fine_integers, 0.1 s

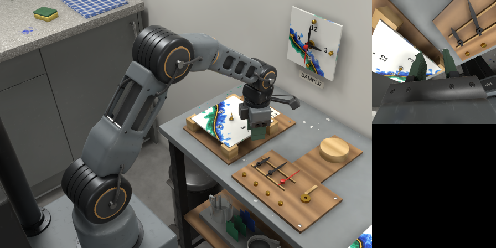R 555 -1 938, 1 0 -100, -54 -84 -1, 37. Camera -171 -634 1747, 47 62 -63, 76 -64 -6
55515,-134,93752,-30091,8871,-111,3689

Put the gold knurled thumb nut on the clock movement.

54175,-6703,92645,-31213,3652,-8,3689
